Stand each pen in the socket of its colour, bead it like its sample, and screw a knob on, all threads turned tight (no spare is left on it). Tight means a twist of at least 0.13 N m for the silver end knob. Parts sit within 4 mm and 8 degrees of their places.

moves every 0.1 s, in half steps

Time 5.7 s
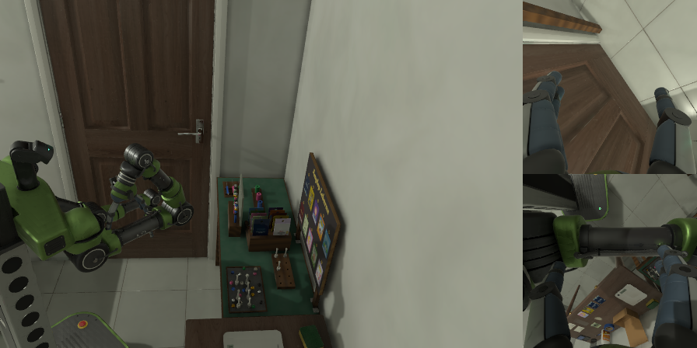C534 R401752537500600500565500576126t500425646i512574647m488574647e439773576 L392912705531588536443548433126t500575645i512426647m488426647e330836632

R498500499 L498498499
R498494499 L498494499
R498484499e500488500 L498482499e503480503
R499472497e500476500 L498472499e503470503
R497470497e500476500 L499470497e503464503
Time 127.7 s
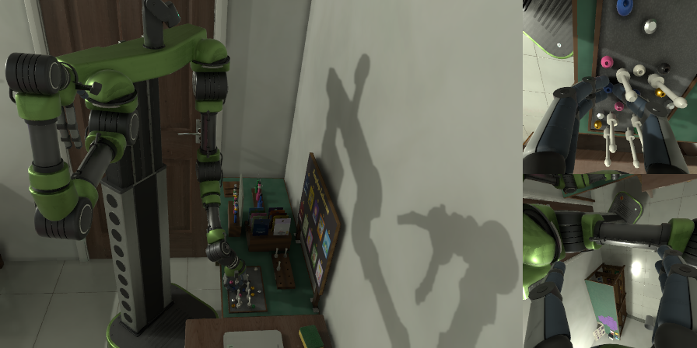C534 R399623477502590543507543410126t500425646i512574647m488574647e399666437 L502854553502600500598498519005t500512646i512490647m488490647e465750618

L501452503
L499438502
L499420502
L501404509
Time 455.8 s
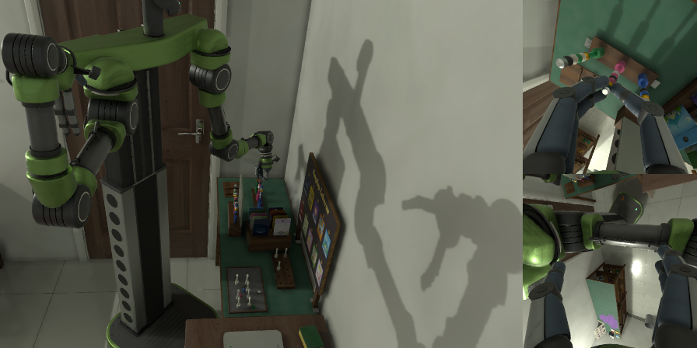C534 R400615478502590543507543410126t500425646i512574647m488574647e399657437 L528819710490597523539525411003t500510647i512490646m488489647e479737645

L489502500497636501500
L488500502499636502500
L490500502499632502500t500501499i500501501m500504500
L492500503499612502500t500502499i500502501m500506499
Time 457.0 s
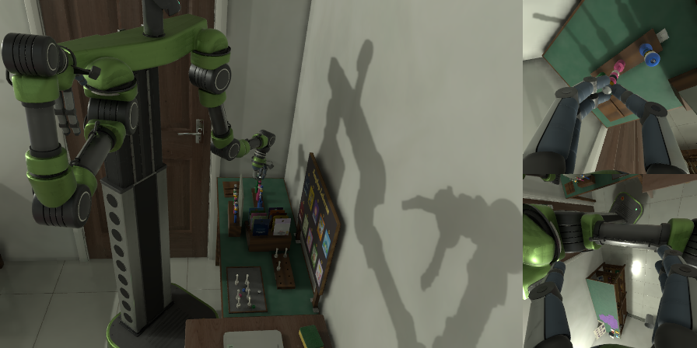C534 R399615478502590543507543410126t500425646i512574647m488574647e399657437 L526819710514597520444524421000t500510645i512491647m488494646e481736646

Lt500499501m500498501
Lt500500499i500501500m500501500
Lt500502499i500500499m500500499
Lt500504499i500499499m500498499
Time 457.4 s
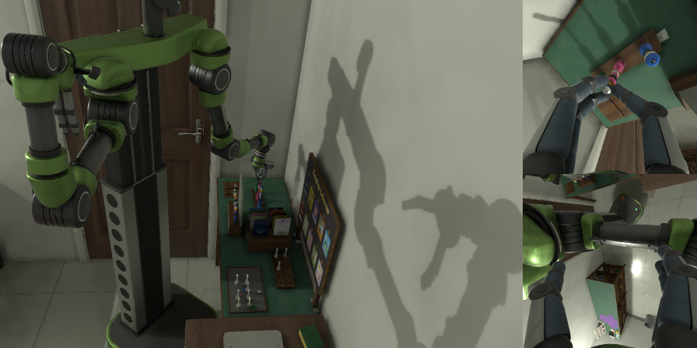C534 R399615478502590543507543410126t500425646i512574647m488574647e399657437 L526819710514597520444524421002t500511645i512490647m488494646e481736646

Lt500505500i500497500m500496500
Lt500508501i500491500m500489501
Li500490500m500487501
Li500491499m500487501
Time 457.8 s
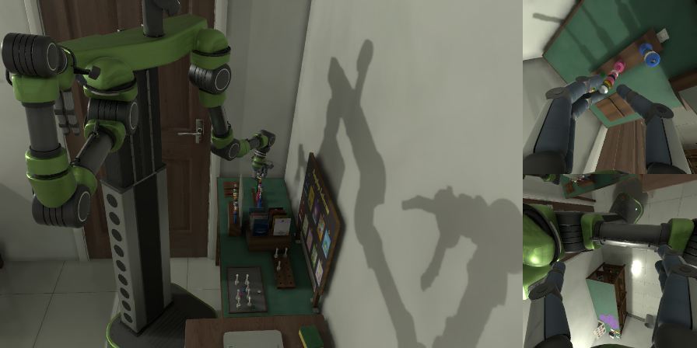C534 R399615478502590543507543410126t500425646i512574647m488574647e399657437 L526819710514597520444524421019t500519646i512481647m488483646e481736646

Lt500502500i500496499
Li500500499m500499501
Li500502500m500502500
Li500502500
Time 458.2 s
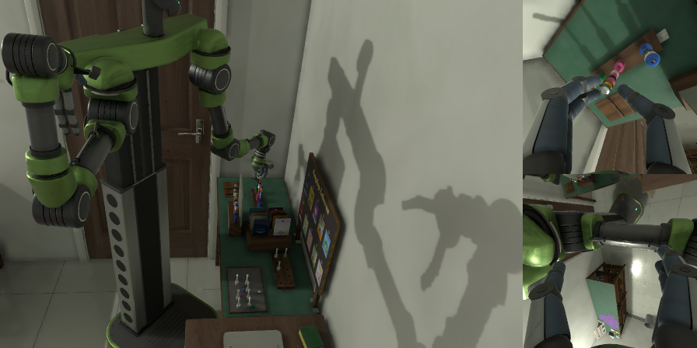C534 R400615478502590543507543410126t500425646i512574647m488574647e399657437 L526819710514597520444524421023t500520646i512479646m488480647e481736646

hold
Li500501500
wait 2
Lt500489500i500512500m500512500
hold
Li500509500
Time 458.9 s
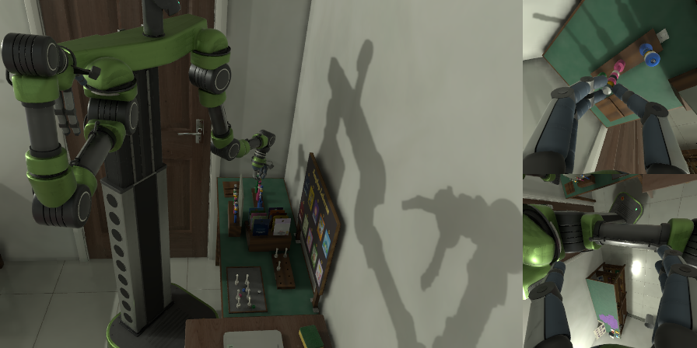C534 R400615478502590543507543410126t500425646i512574647m488574647e399657437 L526819710514597520444524421005t500511646i512489647m488489647e481736646

hold
Lt500496499i500504499m500504499
Lt500494498i500506499m500506498
Lt500493498i500508499m500507498
Lt500492497i500508498m500508497
Lt500492497i500509497
Lt500491496i500508495m500507496
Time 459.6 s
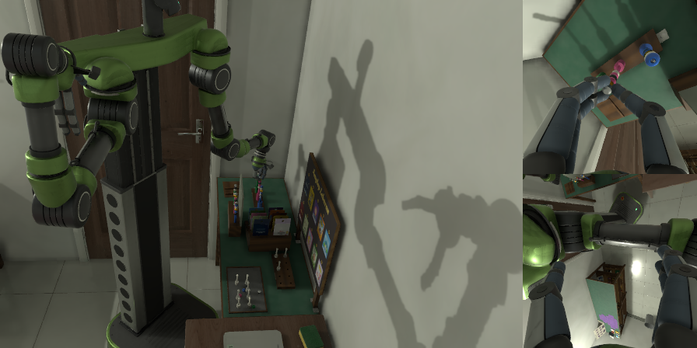C534 R399615478502590543507543410126t500425646i512574647m488574647e399657437 L526819710514597520444524421001t500510646i512492648m488492647e481736646

hold
hold
hold
hold
L497500503500516500500
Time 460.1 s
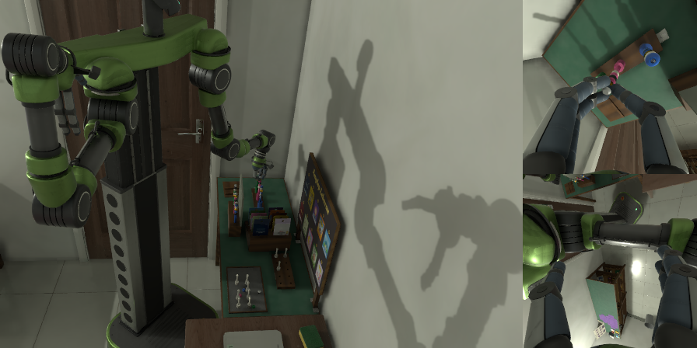C534 R399615478502590543507543410126t500425646i512574647m488574647e399657437 L526819710514597520444524421000t500509646i512492646m488492646e481736646

L497500503498538499500
L496502505498572499500
L495502507498600499500
L494500508500622500500
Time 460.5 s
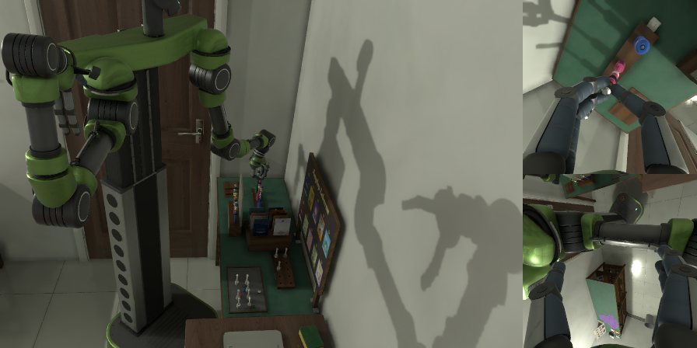C534 R400615478502590543507543410126t500425646i512574647m488574647e399657437 L526819711521597513418524448000t500509645i512492646m488493646e481736646

L493500510500630500500t500501500i500501500m500498501
L495500511500634500500m500497502
L498500510500636500500m500496503
L498500510502636501500t500498500i500504499
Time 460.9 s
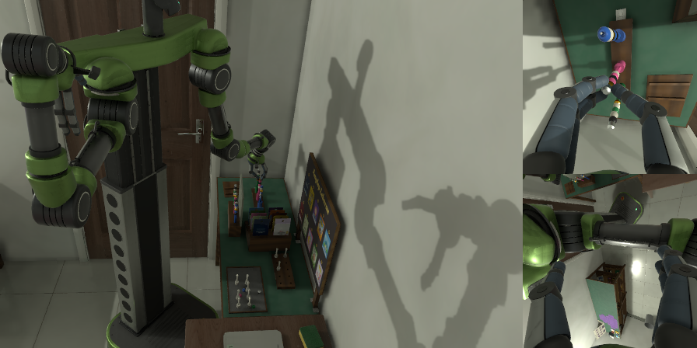C534 R399615478502590543507543410126t500425646i512574647m488574647e399657437 L526819711525597498403525506003t500511646i512490647m488490648e480737645

L501500509502636501500t500496500i500506498m500500501
L502500510502636501500t500495499i500507497m500503498
L503500508501636503500
L504500506502636501500t500499499i500502499m500503498
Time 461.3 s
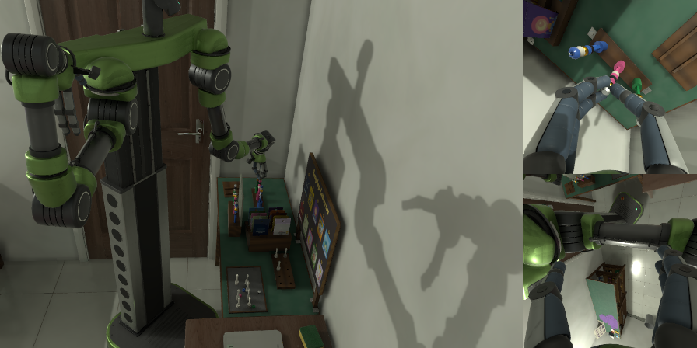C534 R399615478502590543507543410126t500425646i512574647m488574647e399657437 L526819712515597480440525576001t500509646i512492646m488490648e480737643

L506500507502636501500t500500499m500505497
L507500505500636500500t500500498m500506496
L507500505500632500500t500499498
L505500504500612500500t500497499i500504499m500502499
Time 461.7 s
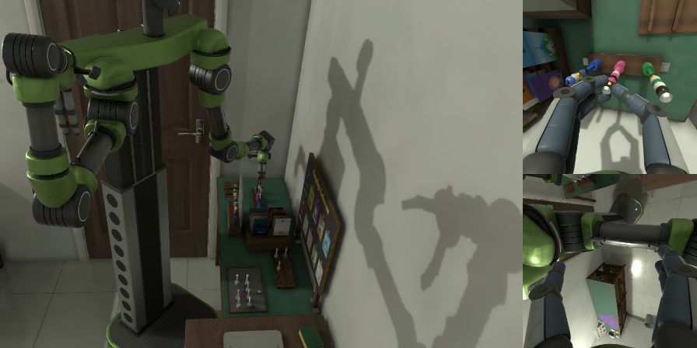C534 R400615478502590543507543410126t500425646i512574647m488574647e399657437 L527819712498597475506525597001t500510645i512489647m488495644e479738642

L501500503503584499500i500506497m500498501
L499500502503552499500
hold
hold
